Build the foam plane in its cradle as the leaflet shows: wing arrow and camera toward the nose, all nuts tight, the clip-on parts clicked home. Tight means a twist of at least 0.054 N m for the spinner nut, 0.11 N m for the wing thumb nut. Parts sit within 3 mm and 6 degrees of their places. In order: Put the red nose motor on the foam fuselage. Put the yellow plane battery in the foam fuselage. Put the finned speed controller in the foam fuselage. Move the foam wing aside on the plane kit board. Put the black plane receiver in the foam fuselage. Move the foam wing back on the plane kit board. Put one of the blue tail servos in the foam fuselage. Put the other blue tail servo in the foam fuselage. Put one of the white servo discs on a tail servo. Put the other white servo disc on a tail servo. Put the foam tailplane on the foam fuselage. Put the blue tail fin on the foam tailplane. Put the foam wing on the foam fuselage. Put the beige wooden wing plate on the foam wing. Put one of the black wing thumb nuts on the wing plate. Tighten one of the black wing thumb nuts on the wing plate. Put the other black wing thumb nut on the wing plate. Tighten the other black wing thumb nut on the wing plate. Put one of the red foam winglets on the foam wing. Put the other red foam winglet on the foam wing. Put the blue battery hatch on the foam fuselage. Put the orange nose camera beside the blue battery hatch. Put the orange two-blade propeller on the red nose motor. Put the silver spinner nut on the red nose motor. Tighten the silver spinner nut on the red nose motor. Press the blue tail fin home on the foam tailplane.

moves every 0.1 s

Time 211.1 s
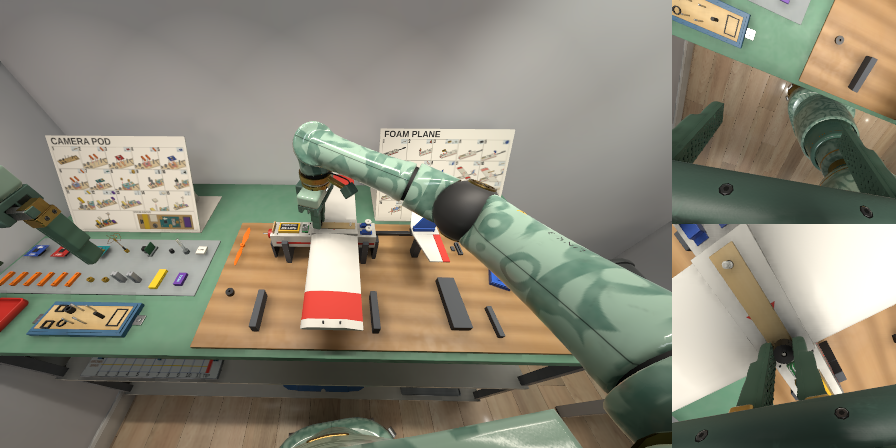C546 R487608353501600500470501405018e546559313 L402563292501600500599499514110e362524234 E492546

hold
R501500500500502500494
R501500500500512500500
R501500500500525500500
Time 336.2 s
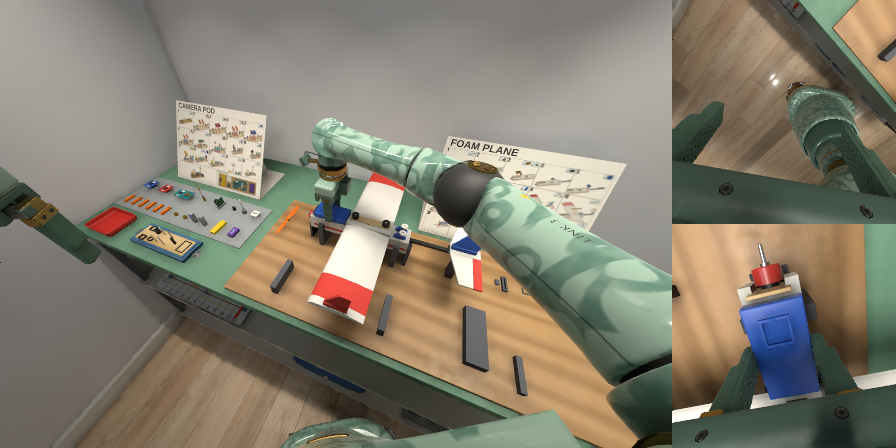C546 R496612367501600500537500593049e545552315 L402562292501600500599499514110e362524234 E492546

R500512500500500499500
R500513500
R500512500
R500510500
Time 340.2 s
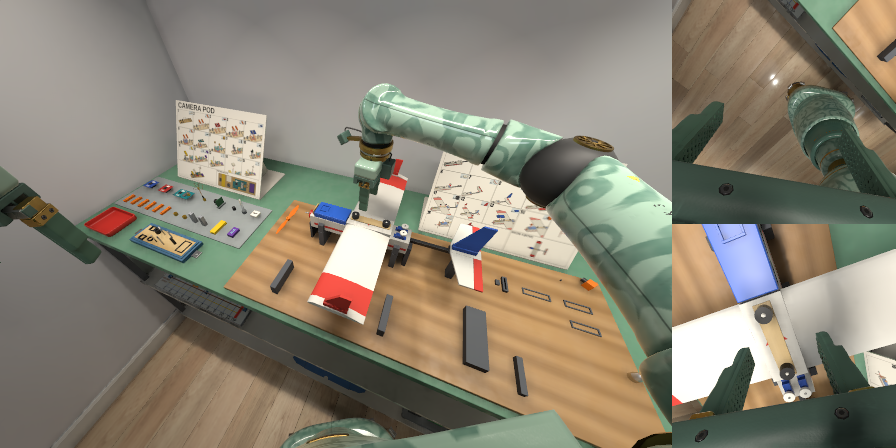C546 R522595360501600501547499588060e577543314 L402562292501600500599499514110e362524233 E492546

R566487484499508500500
R566486485499508499500
R565486485499508499500
R565487485499509500500
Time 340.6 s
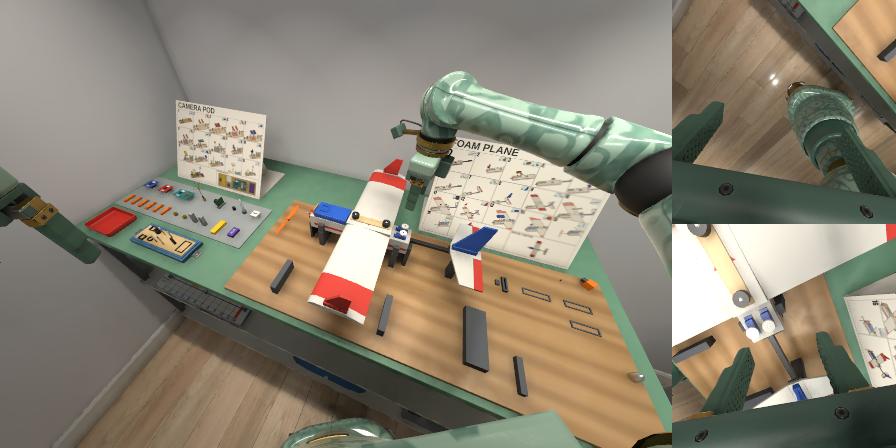C546 R549589354501600501557499582060e600540303 L402562292501600500599499514110e362524233 E492546

R565487484499509500500
R565488484499508500500
R564491485499508499500
R564497485499508499500
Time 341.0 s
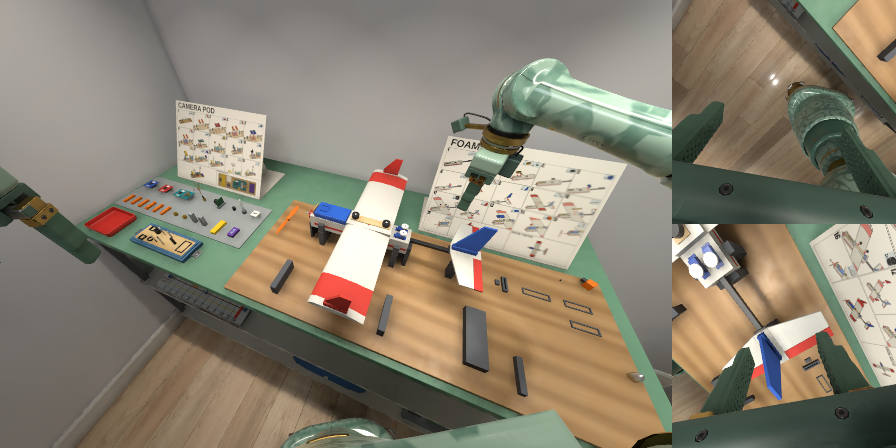C546 R576584348501600500567499574060e616538289 L402562292501600500599499514110e362524233 E492546

R563505486500508500500
R561514486500507500500
R560523486500507500500
R559528487500508499500
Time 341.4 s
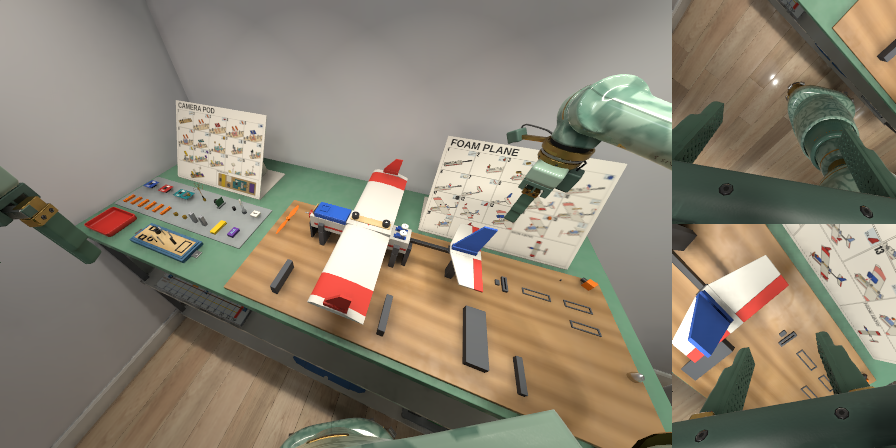C546 R602590342500600500574500567060e626541274 L402562292501600500599499514110e362524233 E492546

R559530487500508499500
R558530487500507500500
R558530487500507500500
R558529487501507499500
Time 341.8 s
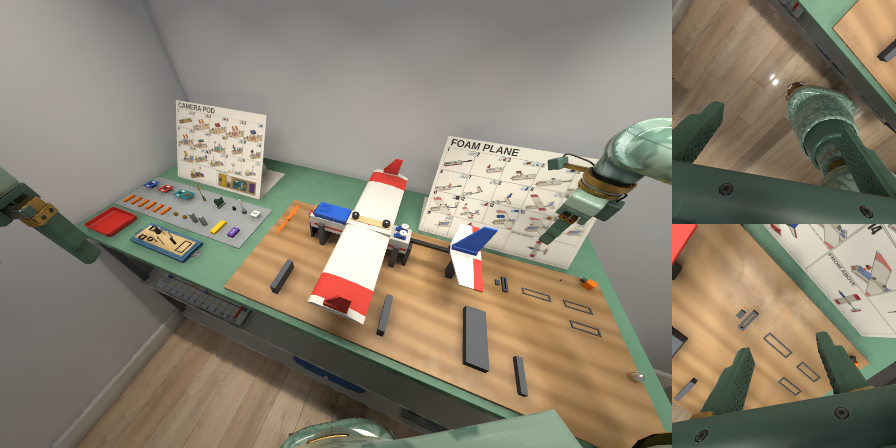C546 R624601337500600499581500559060e631543265 L402562292501600500599499514110e362524233 E492546

R558530487501508499500
R558531487501508499500
R555532488500507500500
R549530489500506500500
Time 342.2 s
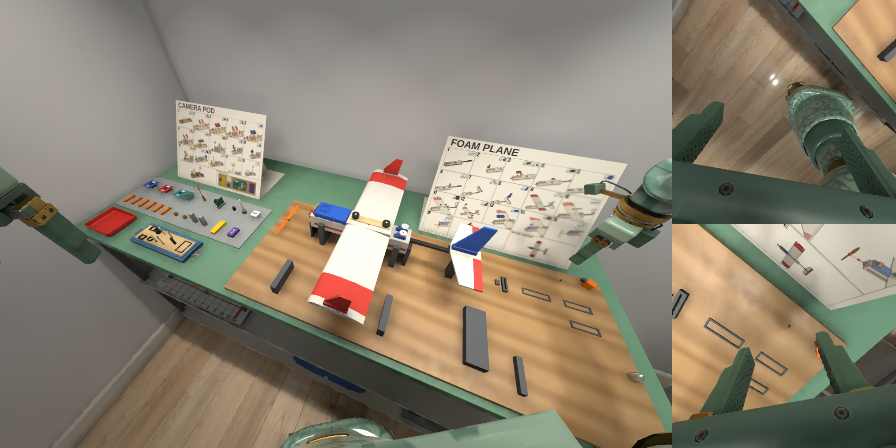C546 R651616330500600499587500549060e631545263 L402562292501600500599499514110e362524233 E492546

R540528491501505499500
R529523494501504499500
R516517497
R506511499
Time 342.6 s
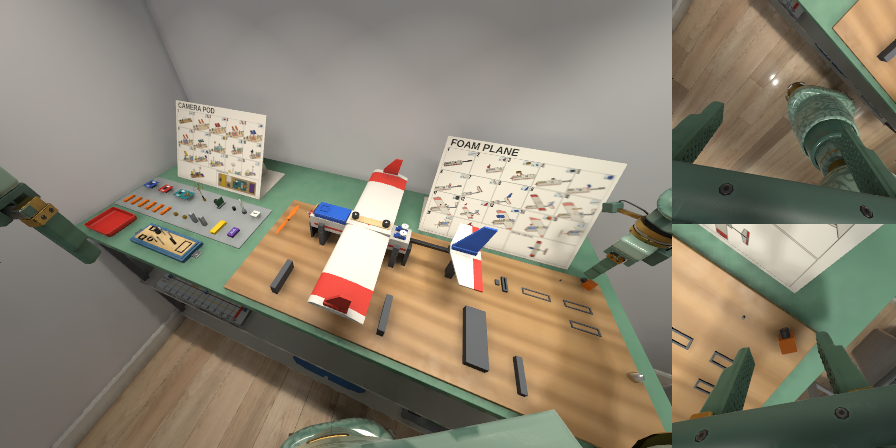C546 R664626327500600499590500544060e629549268 L402562292501600500599499514110e362524233 E492546

R502505500
hold
hold
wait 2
R499500500
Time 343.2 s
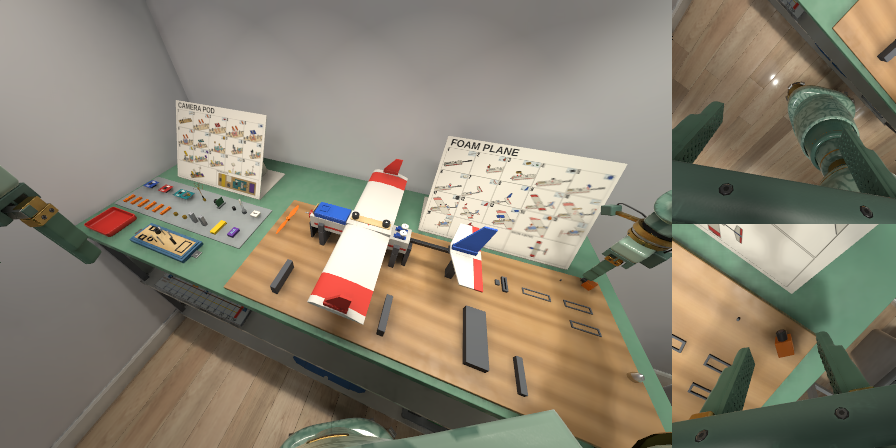C546 R665627327501600499590499544060e629550268 L402562292501600500599499514110e362524233 E492546

R499500501
hold
hold
hold
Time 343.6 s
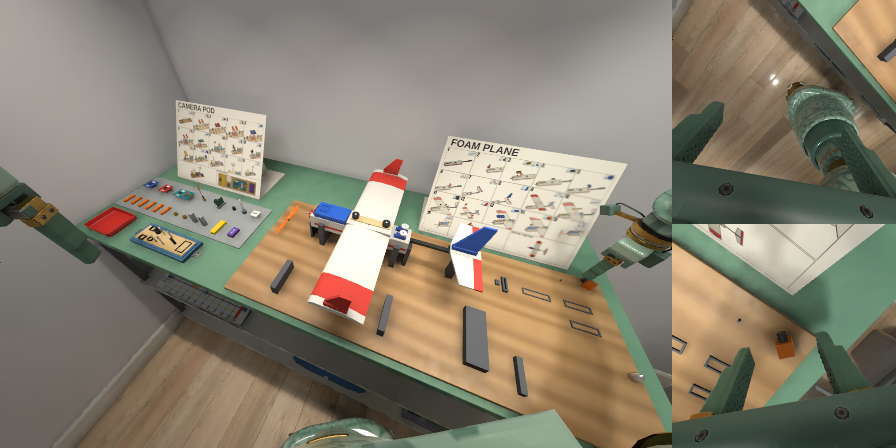C546 R664627327501600500590499544060e628550269 L402562292501600500599499514110e362524233 E492546

R500500498500500500471
R501501496
R502503493
R503505492
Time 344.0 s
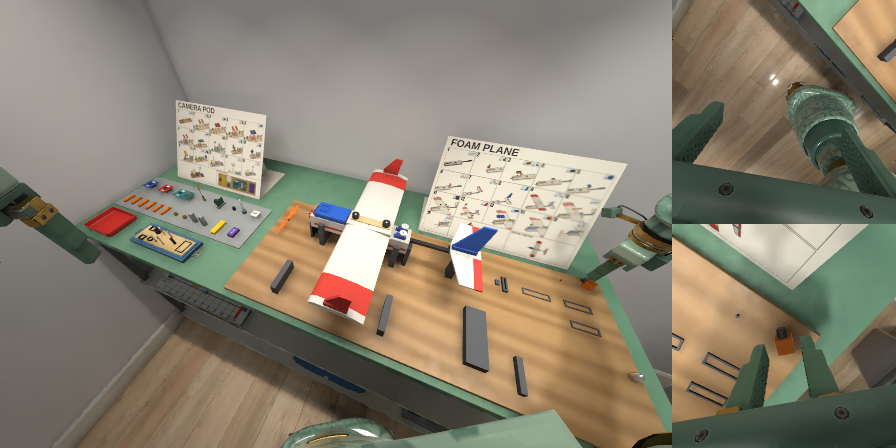C546 R665628326501600499590499544031e629550268 L402562292501600500599499514110e362524233 E492546

R503507492
R502509494
R501511497
R500514499
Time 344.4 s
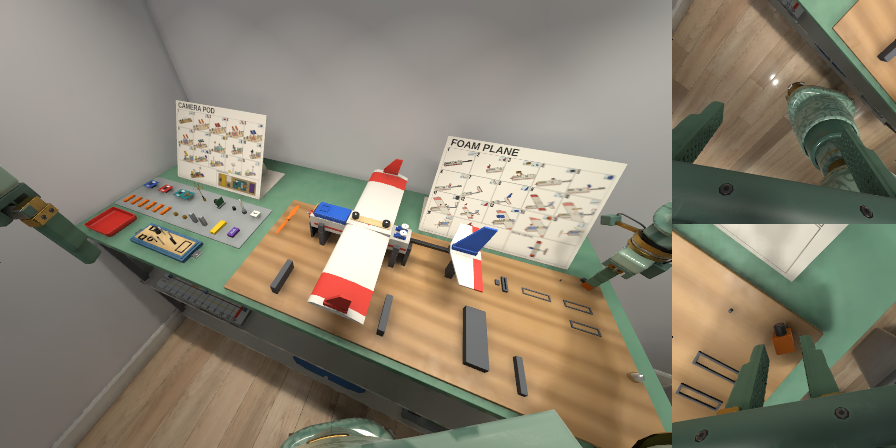C546 R666632324501600499590499544031e629551267 L402562292501600500599499514110e362524233 E492546

R500515500
R500515499
R500509499
hold
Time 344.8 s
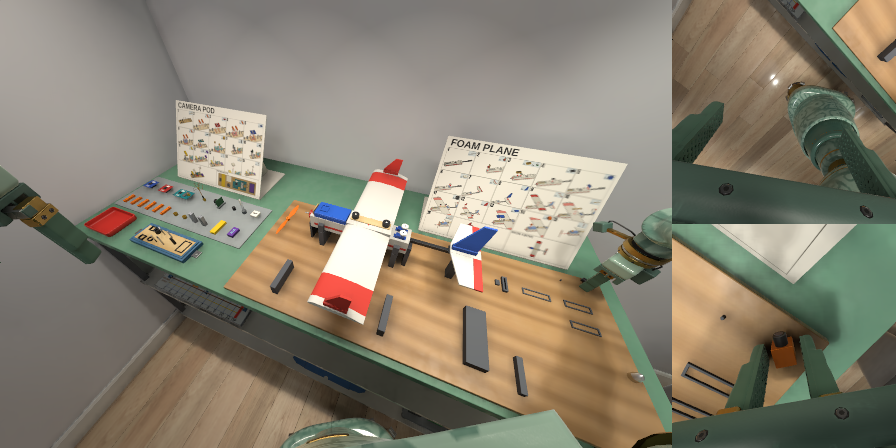C546 R666638323501600499590500544031e628554269 L402562292501600500599499514110e362524233 E492546

hold
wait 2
R500500500500500500469
hold
hold
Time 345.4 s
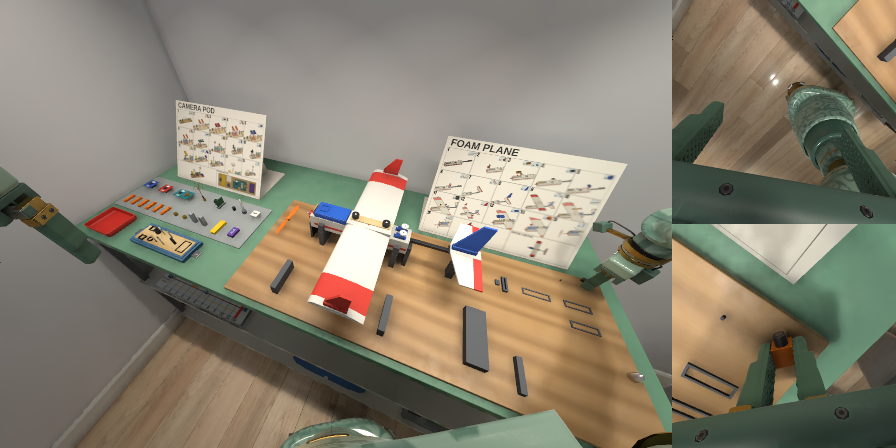C546 R666638323501600499590499544018e628554269 L402562292501600500599499514110e362524233 E492546

hold
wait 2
R499496500
R498491500500499500500
R492483501500498500500
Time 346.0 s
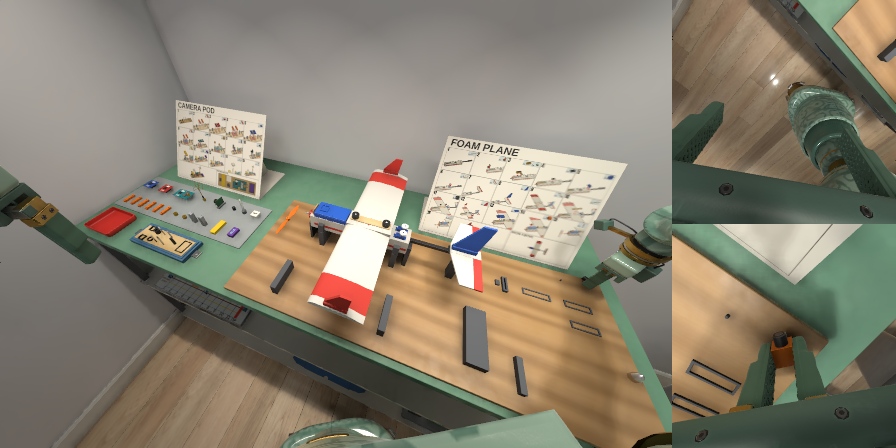C546 R665635324501600499589499545018e628553268 L402562292501600500599499514110e362524233 E492546

R484476502500496500500
R472468504500494500500
R461464506500491501500
R452464507499489501500
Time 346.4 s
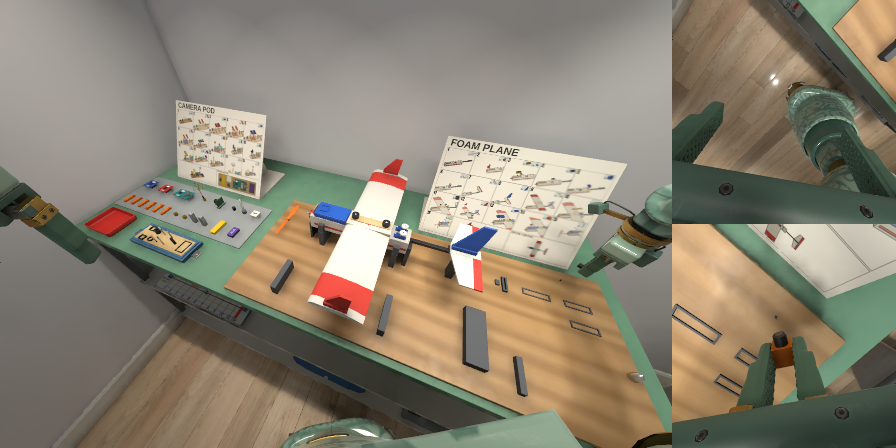C546 R652622326501600500584499554018e632546261 L402562292501600500599499514110e362524234 E492546

R446466508499488501500
R443466509499487501500
R443466509499487501500
R443467509499487501500
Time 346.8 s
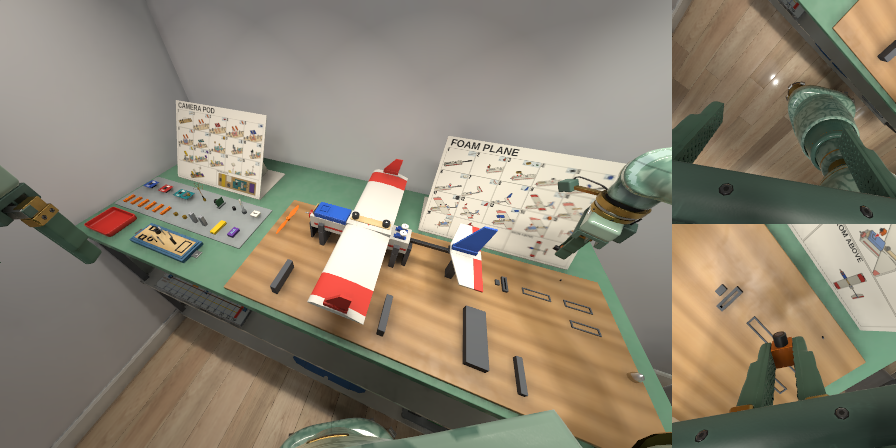C546 R629608330501600500573499568018e633542258 L402562292501600500599499514110e362524234 E492546

R442467509499487501500
R443467509499487501500e495498519
R442467509499487501500e492496524
R442468509499487500500
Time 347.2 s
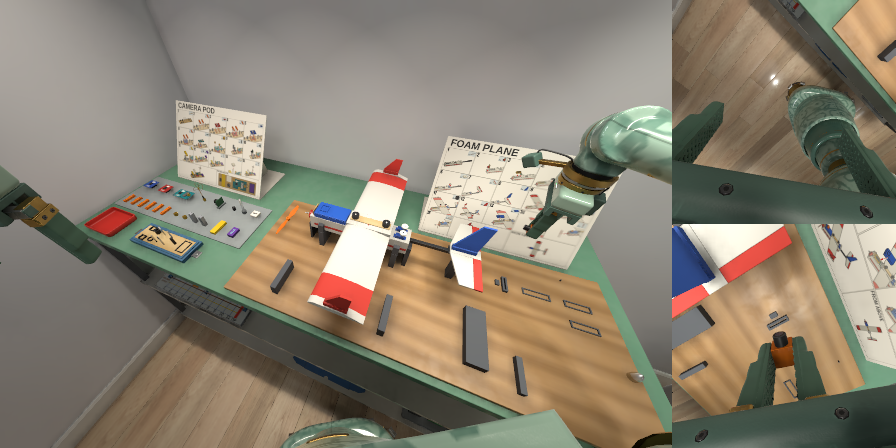C546 R608596334501600500561500579018e630542265 L402562292501600500599499514110e362524234 E492546

R441473509499486500500
R439479509500486500500
R438486510500486501500
R437495510499486501500
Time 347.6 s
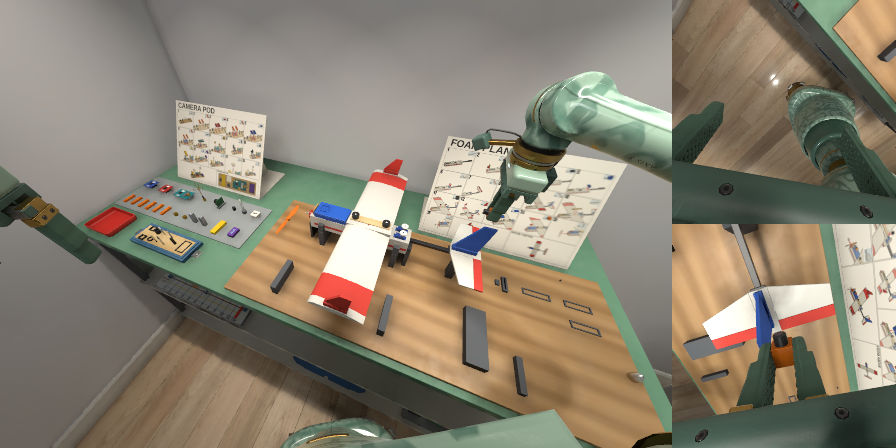C546 R579586339501600500541500591018e623541280 L402562292501600500599499514110e362524234 E492546

R436502510499485501500
R436507510500485500500
R436510510501486501500
R436512510501486501500
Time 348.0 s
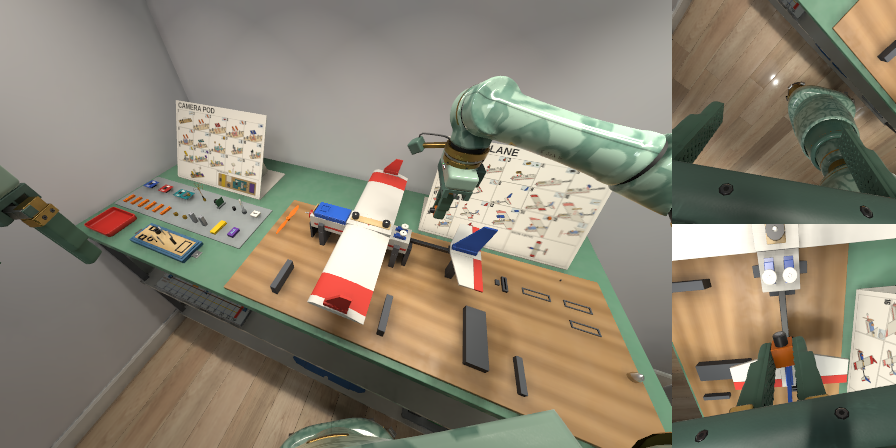C546 R552589343501600499521501598018e609542296 L402562292501600500599499514110e362524233 E492546

R436512510500485501500
R436511511500485501500
R436511511501486501500
R437511511501486501500
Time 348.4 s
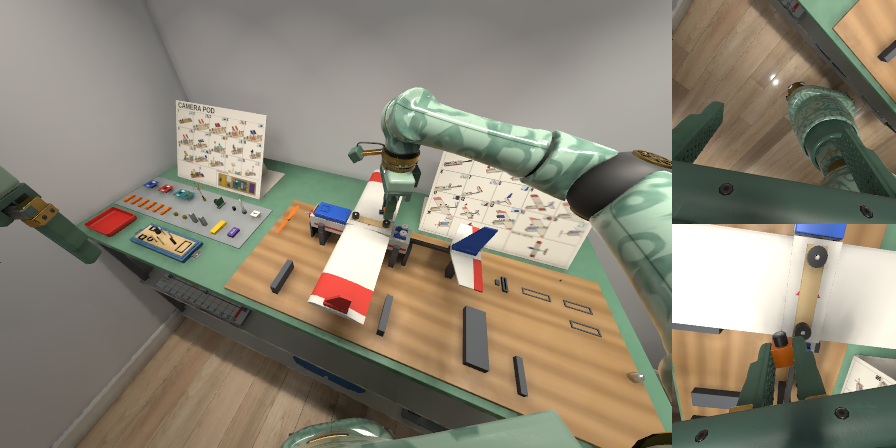C546 R525594348501600499500501600018e588546309 L402562292501600500599499514110e362524233 E492546

R436512510501485501500
R436511511501485501500
R437511511501486501500
R443510510501488501500
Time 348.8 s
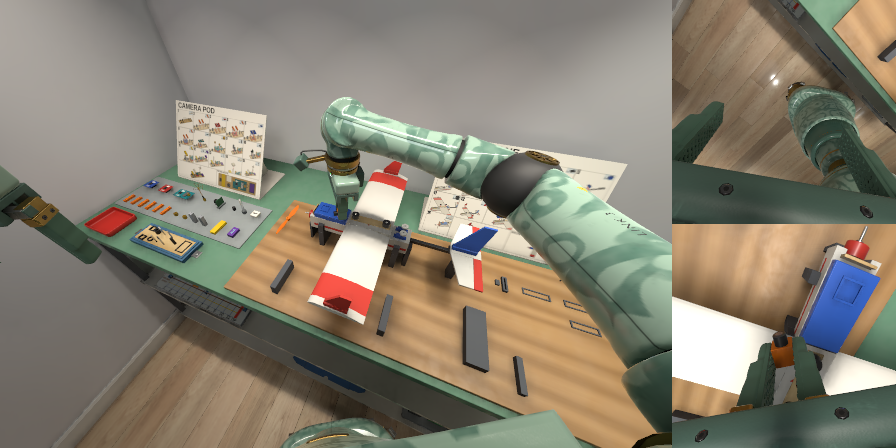C546 R498599352501600498478502598018e562549315 L402562292501600500599499514110e362524233 E492546

R452509508501489501500
R466506506501492501500
R479504504501495500500
R491502503
